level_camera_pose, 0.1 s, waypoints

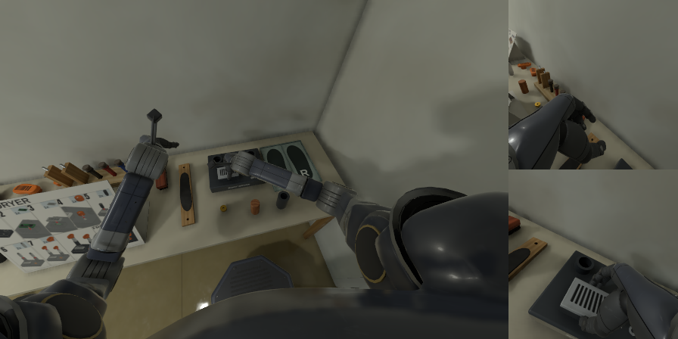R -121 652 430, -25 97 -4, -20 -1 98, 52, tips 14 13 125, 23 80 126, 7 81 125, -10 43 56, -22 42 51. L -300 443 411, 21 71 67, 96 0 -30, 21, tips 16 -21 125, 15 -72 126, 7 -43 74, -10 -40 66, -21 -39 59. Base. Camera 743, 0 83 56, 100 0 0
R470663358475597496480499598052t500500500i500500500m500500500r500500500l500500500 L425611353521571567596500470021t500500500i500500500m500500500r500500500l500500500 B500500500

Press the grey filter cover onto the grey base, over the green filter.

R470666357476597496481500598037t504544486i498477495m499476493r500499500l501499501 L425611353521571567596499471021l499500499
